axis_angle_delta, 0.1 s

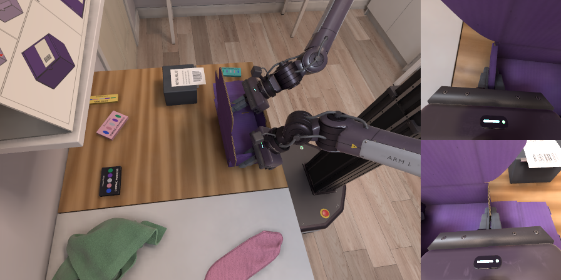R 417 -126 28, 78 6 -62, 7 -100 0, 2. L 412 66 19, 54 2 -84, 5 -100 0, 9. Base. Camera 569 315 668, -9 -46 -88, -99 13 4

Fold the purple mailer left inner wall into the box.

right position: 0.2 0.0 -0.1; rotation: -0.27 0.96 0.08 1.2; gripper: 0.0
left position: -0.1 0.0 -1.7; rotation: 0.05 -0.98 -0.22 2.4; gripper: 0.0
base: 0.0 0.0 0.0
